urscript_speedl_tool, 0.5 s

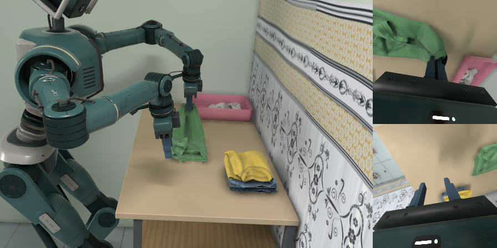R -22 493 1049, 17 97 18, -2 -18 98, 46. L 40 506 1478, 0 97 26, -4 -26 97, 4. Base. Camera 646, 2 37 93, 100 -6 0

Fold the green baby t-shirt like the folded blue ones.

speedl(in_tool([0.000, 0.000, 0.000, 0.00, 0.00, 0.00]), a=5) # right
rq_move(149) # right
speedl(in_tool([0.000, -0.095, -0.032, -0.29, -0.01, 0.02]), a=5) # left
rq_move(254) # left
set_base([0.000, 0.000, 0.000])
